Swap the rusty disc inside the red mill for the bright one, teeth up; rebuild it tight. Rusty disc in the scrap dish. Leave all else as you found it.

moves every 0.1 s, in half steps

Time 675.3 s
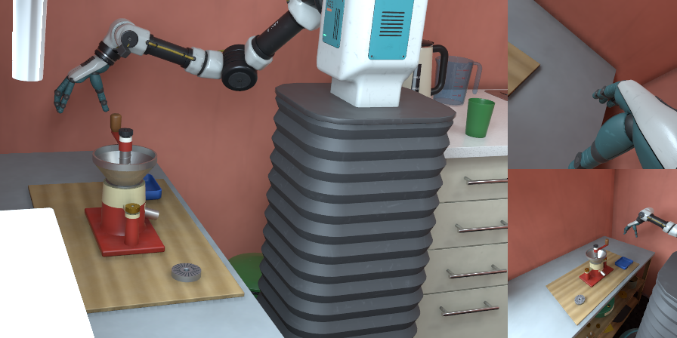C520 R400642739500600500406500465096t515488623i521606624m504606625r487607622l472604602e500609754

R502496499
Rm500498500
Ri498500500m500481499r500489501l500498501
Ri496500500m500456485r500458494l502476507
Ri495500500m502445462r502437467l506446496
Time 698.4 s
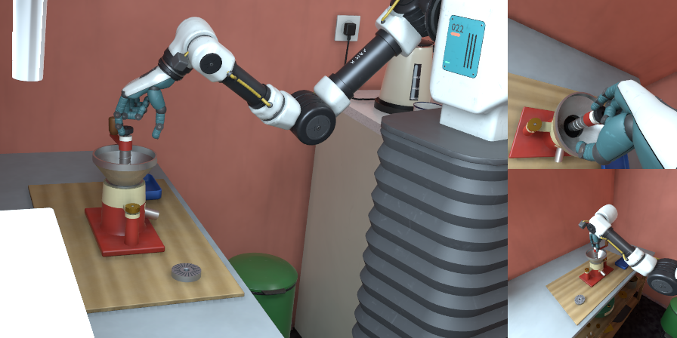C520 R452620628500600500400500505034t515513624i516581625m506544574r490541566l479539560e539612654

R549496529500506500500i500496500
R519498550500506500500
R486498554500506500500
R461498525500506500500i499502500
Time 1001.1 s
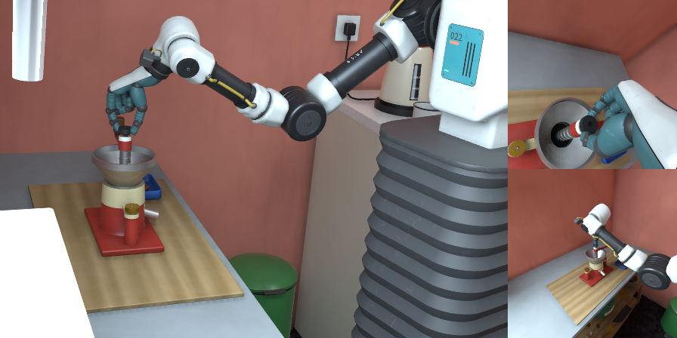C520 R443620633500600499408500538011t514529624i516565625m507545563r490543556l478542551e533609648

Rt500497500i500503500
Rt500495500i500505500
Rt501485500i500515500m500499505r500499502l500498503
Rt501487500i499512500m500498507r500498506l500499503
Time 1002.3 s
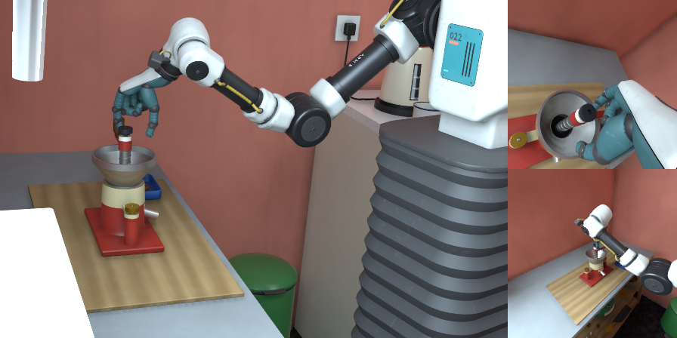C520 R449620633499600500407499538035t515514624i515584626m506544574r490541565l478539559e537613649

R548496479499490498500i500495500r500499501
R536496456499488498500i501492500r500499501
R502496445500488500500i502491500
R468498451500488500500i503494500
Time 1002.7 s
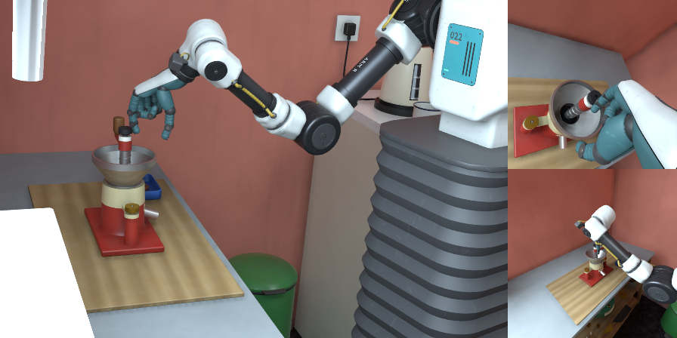C520 R455620628500600500405500531032t515514624i515579625m506544574r490540566l478539560e541615645

R451498493500490500500i501499500
R457498532500490500500i500502500
R482496549500490500500
R508494549500490500500i499503500
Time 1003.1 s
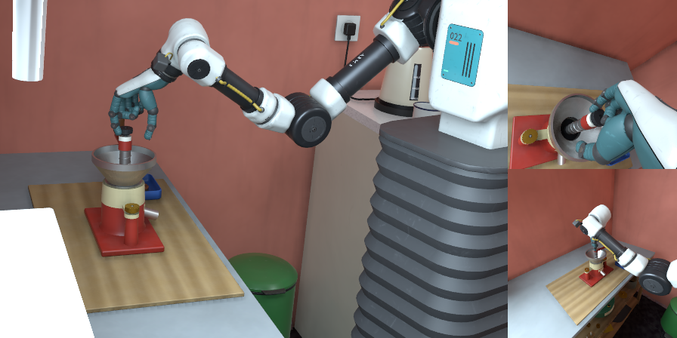C520 R447620629500600500403500524033t515514624i517580626m506544574r490540566l478539560e536612648

R532496539500490500500i498501500
R548496521500490500500i498496500
R552496489500490500500i499493500
R544496461500490500500i500491500
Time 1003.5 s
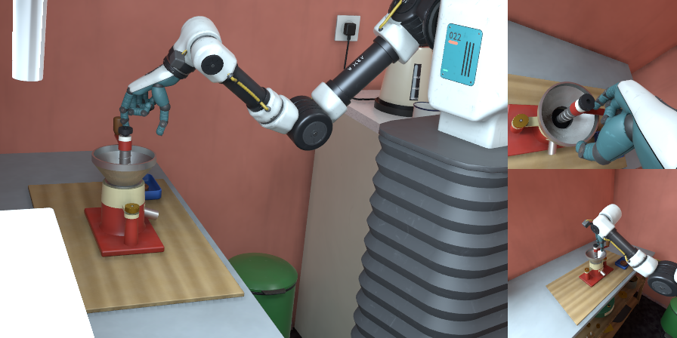C520 R453620635500600500402500518036t515514624i513586625m506544574r490540566l478539560e539617655

R511498445500490500500i502491500
R477498447500488500500i502495500
R455500482500490500500i501500500
R455498522498490501500i500502500
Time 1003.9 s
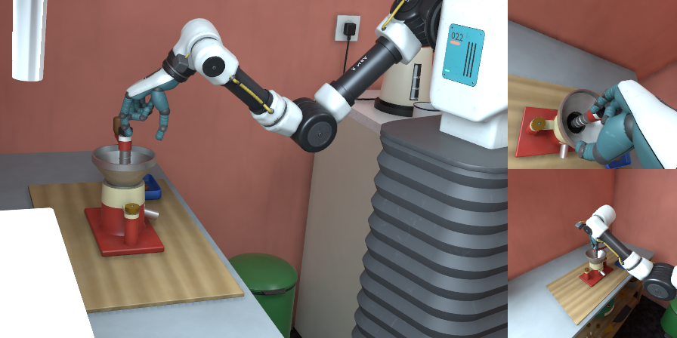C520 R451620626500600500401500511031t515514624i515577625m506544574r490540566l478539560e538615649

R475496548498490501500i500503500
R500494550500490500500
R525496544502492499500
R543496525500492500500
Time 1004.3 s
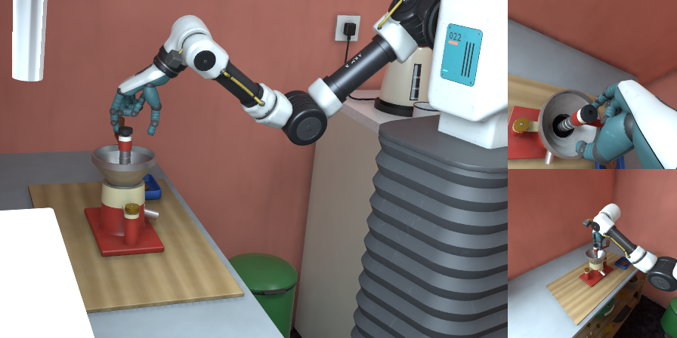C520 R448620635500600500400500504035t515514624i515585625m506544574r490540566l478539560e536614659

R555496496500490500500i499494500
R550496470500490500500i500492500
R521498447500490500500i502491500
R486498443500488500500i502495500
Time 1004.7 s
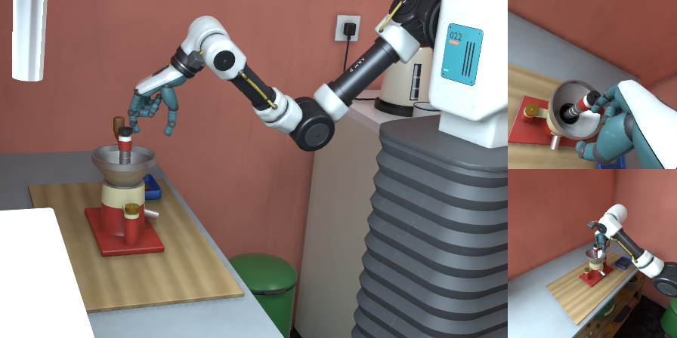C520 R456620633500600500400500498032t515514624i514578625m506544574r490540566l478539560e540618659

R458498474500488500500i501499500
R453498512500490500500i501502500
R467498540498490501500i500503500
R493496549498490501500
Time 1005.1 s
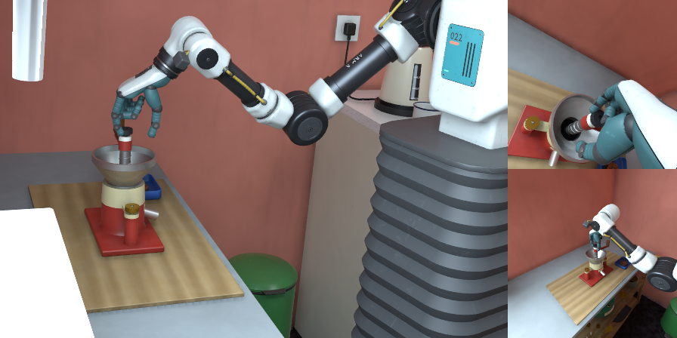C520 R448620631500600499400500490032t515514624i517578625m506544574r490540566l478539560e535614659

R518496547500492500500i498502500
R538496534500492500500
R553496506500490500500i499494500
R556496478500490500500i500492500
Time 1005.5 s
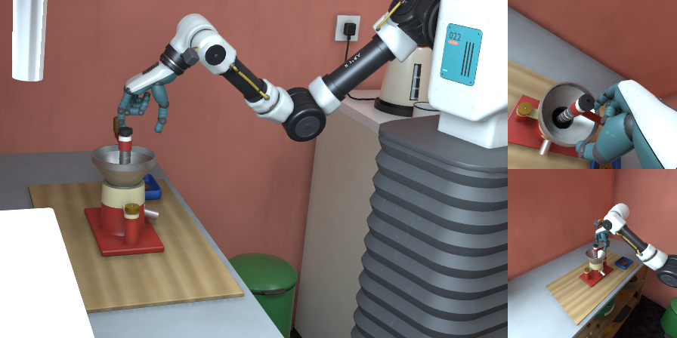C520 R452620639500600499401500484036t515514624i513586625m506544574r490540566l478539560e537616670

R530496452500490500500i502491500
R497498438500488500500i502495500
R463498466502488499500i501499500
R451500503500490500500i500502500
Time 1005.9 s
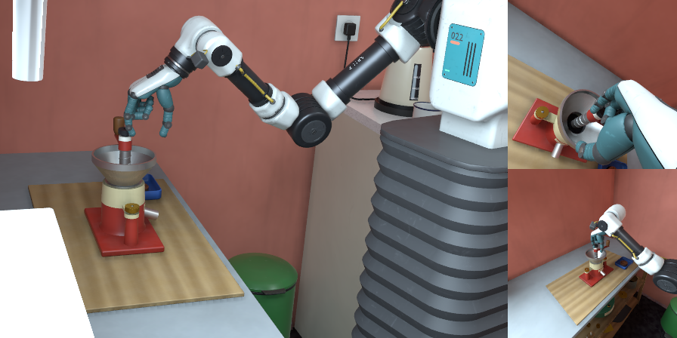C520 R453620630500600500403500477031t515514624i515577625m506544574r490540566l478539560e537616662

R460498534500490500500i500503500
R483498546500490500500
R511496550500492500500i499502500
R534496540500492500500i499497500
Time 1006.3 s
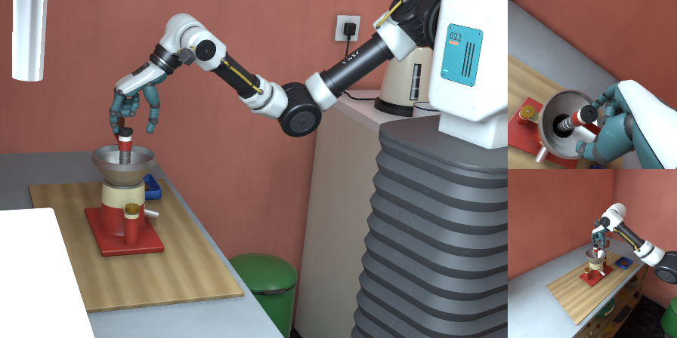C520 R447621637501600500405500470035t515514624i515585625m506544574r490540566l478539560e534612671

R554496514500490500500
R557496486500490500500i500492500
R536496456500490500500
R504498439500488500500i502495500
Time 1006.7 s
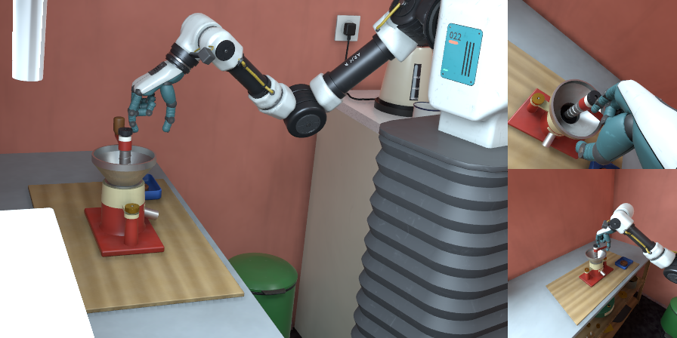C520 R455620637500600500406500465032t515514624i514578625m506544574r490540566l478539560e538616676

R470498461500488500500i501499500
R449500492500490500500i501502500
R443498509500490500500
R449498509500492500500i499504500
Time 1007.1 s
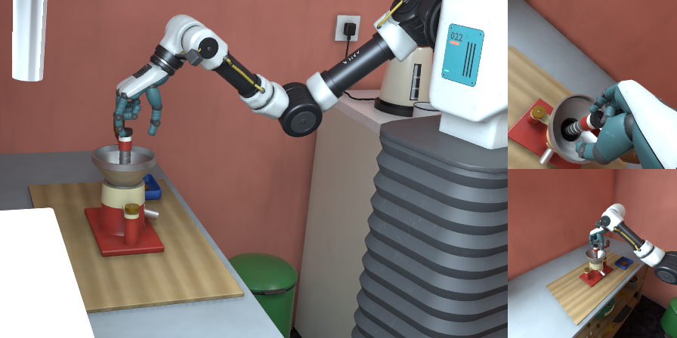C520 R447621632501600500410501457032t515514624i516578625m506544574r490540566l478539560e533611669

R469496504
hold
hold
hold
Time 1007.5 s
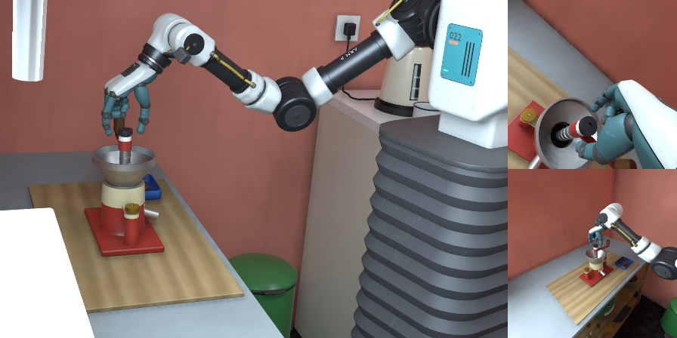C520 R443621633501600500410501456033t515514624i515580625m506544574r490540566l478539560e530609667

hold
hold
R514496518500496500500
R528496536500492500500
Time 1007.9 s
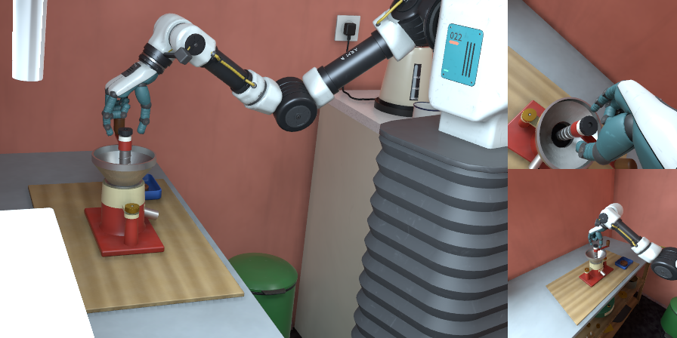C520 R443621634501600500411500455033t515514624i515580625m506544574r490540566l478539560e531609669

R537496545500492500500
R538496538500492500500
R547496519500492500500i501495500
R555496496500490500500i502491501
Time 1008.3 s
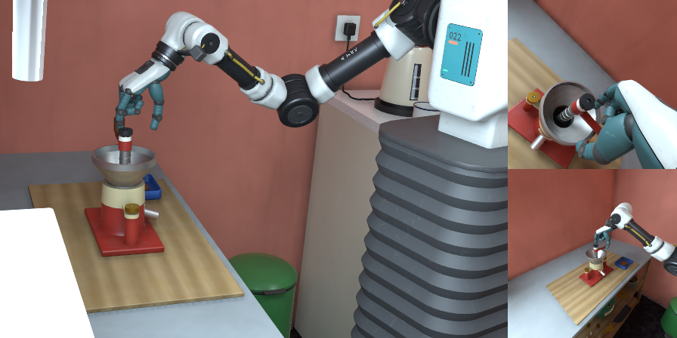C520 R450621642500600500413500450036t515514624i513587625m506544574r490540566l478539560e534611683

R541496463499490498500i503490501
R513496440499490498500i503494501
R475498452500492500500i501500500
R452498484500492500500i500502500
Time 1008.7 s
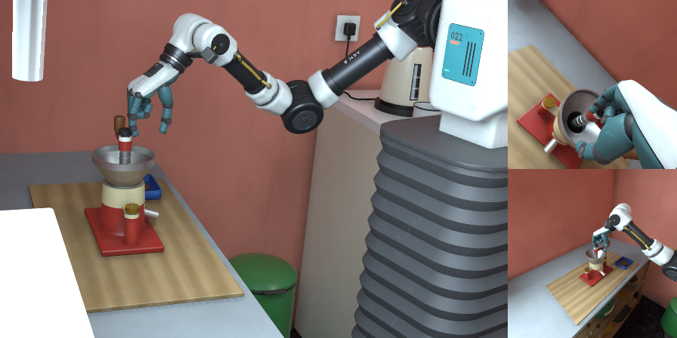C520 R453621633500600500416500445031t515514624i516576626m506544574r490540566l478539560e535613676

R452498516500492500500i499503500
R467496536500492500500
R492496553501492502500i498502499
R516496558501492502500
